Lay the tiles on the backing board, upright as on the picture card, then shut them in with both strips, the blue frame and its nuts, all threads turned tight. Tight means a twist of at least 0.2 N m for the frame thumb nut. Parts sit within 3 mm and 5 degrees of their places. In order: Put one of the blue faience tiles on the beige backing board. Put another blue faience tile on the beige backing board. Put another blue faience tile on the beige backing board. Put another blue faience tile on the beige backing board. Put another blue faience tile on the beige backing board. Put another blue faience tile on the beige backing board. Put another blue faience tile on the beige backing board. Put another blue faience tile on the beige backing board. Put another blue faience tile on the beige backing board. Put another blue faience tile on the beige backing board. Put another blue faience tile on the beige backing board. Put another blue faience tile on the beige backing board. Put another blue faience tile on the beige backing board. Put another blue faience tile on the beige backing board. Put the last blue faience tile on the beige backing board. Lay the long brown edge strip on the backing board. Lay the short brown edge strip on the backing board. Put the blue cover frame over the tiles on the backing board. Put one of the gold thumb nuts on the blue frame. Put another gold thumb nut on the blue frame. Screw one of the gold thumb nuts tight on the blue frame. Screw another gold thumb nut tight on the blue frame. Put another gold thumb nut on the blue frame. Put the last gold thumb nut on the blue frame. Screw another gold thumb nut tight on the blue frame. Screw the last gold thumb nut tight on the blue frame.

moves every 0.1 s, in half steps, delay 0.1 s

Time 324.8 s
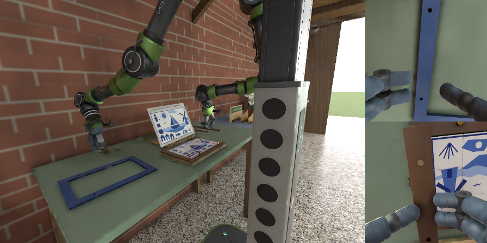C512 R540567499501600499433500426015t500484628i512516631m488516631e607492457 L403569424500600500570500428030t500524630i512477631m488477631e463479405

L504496501
hold
hold
L502498501
hold
hold
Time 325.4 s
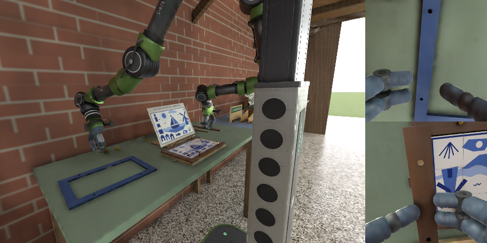C512 R540567499501600499433500426015t500484628i512516631m488516631e607492457 L403569425500600500570500428030t500524630i512477631m488477631e463479405

R502504501 L503504499
R502516501e500518500 L503516499e497516501
R502534501e500536500 L503534499e497534501
R503550499e500550500 L503550499e495546503
R503556499e497550501 L500556500e492544504
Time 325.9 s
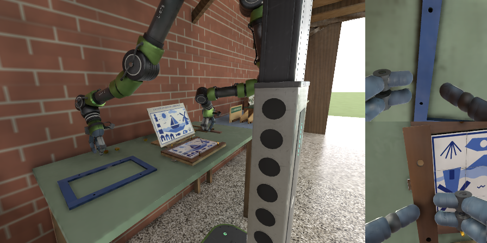C512 R540571500501600499433500426015t500484628i512516631m488516631e607495457 L403573425500600500570500428030t500524630i512477631m488477631e463482405

R501556498e497550501 L500554500e492544504
R500546500e500550500 L503544499e500548500
R502530501e502542501 L503528499e505548497
L503512499
R503502499
